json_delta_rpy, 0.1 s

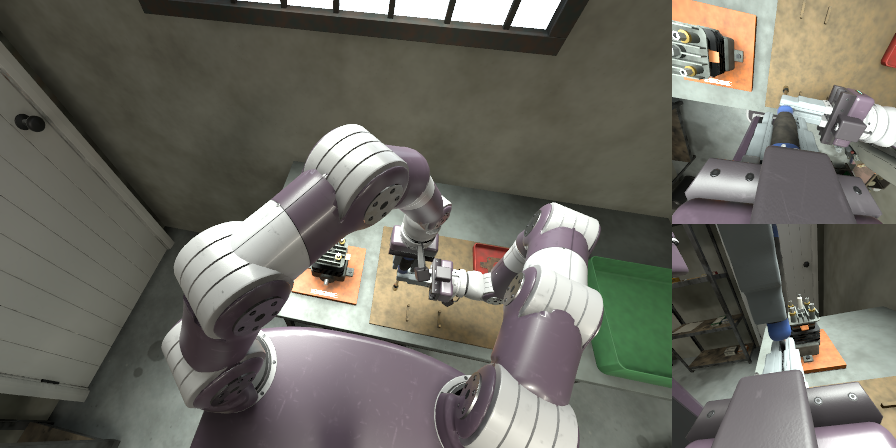R 374 -82 974, 0 100 -8, 100 0 1, 6. L 370 -79 1039, -1 1 -100, 0 -100 -1, 31. Base. Camera 12 13 1718, 54 11 -84, 21 -98 0

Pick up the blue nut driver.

{"right": {"position": {"x": -0.3, "y": -0.3, "z": -0.1}, "grip": 0.43}, "left": {"grip": 0.00}}
